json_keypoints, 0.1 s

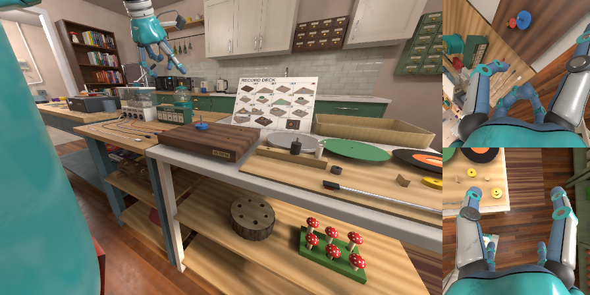R 521 -288 276, 53 0 -85, -43 -86 -27, 126, tips 0 -73 123, 72 0 123, 0 72 123, -72 0 123. L 361 569 272, 37 31 -87, 22 -94 -24, 71, tips 0 102 103, 27 0 124, 0 17 79, -29 0 124. Base. Head 47 23. Camera 140 67 230, 63 67 -39, 73 -69 0
{"right": {"points": [456.9, -288.5, 377.7, 552.6, -225.7, 296.3, 489.4, -351.2, 256.2], "thumb": [0.0, -72.6, 123.2], "index": [72.4, 0.0, 123.3], "middle": [0.0, 72.4, 123.3], "ring": [-72.4, 0.0, 123.3]}, "left": {"points": [316.0, 531.7, 377.0, 370.7, 526.2, 261.0, 350.5, 612.3, 283.2], "thumb": [0.0, 101.8, 102.7], "index": [26.7, 0.0, 123.8], "middle": [0.0, 17.3, 79.1], "ring": [-28.6, 0.0, 123.6]}, "base": [0.0, 0.0, 0.000], "head": [0.814, 0.405]}

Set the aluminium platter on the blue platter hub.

{"right": {"points": [456.6, -288.9, 377.9, 552.4, -226.2, 296.6, 489.1, -351.6, 256.5], "index": [72.3, 0.0, 123.3], "middle": [0.0, 72.3, 123.3], "ring": [-72.3, 0.0, 123.3]}, "left": {"points": [315.4, 532.3, 377.0, 370.0, 526.9, 261.0, 349.8, 613.0, 283.2], "thumb": [0.0, 102.0, 102.6], "index": [26.6, 0.0, 123.8], "middle": [0.0, 17.3, 79.0], "ring": [-28.5, 0.0, 123.6]}, "base": [-35.1, -2.2, 0.070], "head": [0.811, 0.405]}
